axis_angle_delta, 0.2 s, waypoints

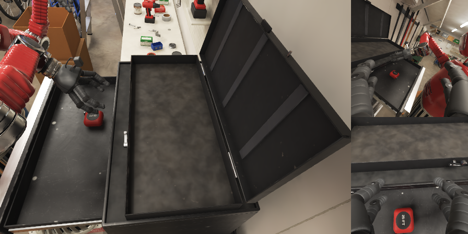R 446 6 162, 72 -6 -69, -5 -100 2, 91, tips 18 -54 147, 18 53 147, -18 53 147, -18 -53 147. L 250 362 329, 34 -94 -10, -85 -35 39, 126, tips 18 74 147, 18 -74 147, -18 -74 147, -18 74 147. Camera 607 -525 684, 13 63 -77, 99 -11 7

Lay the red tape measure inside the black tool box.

right position: -3.8 1.1 -3.6; rotation: 0.26 0.96 0.11 4.6; gripper: 9.1; thumb: 0.0 0.0 0.1; index: 0.0 0.0 0.0; middle: 0.0 0.0 0.0; ring: 0.0 -0.1 0.0
left position: 0.0 0.0 0.0
